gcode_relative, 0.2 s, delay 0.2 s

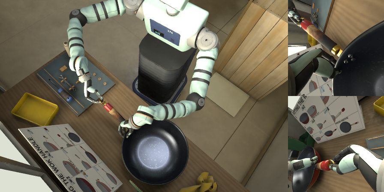R 640 -56 151, -11 98 -18, 76 -3 -64, 1, tips 14 33 104, 17 47 105, 3 45 105. L 701 139 83, 46 28 -84, -11 96 26, 0, tips 13 -34 103, 18 -43 105, 3 -43 103. Base. Camera 905 305 1070, -39 -20 -90, -55 83 6

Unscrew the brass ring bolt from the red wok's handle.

T1 G91 G1 X0.1 Y-10.5 Z3.2 A0.4 B18.0 C-6.3 S16.1
T1 M100 (index) 0.1 0.0 0.1
T1 M100 (middle) 1.0 -0.3 -0.1
T2 G91 G1 X-0.1 Y-0.4 Z0.2 A0.0 B0.0 C0.0 S0.4
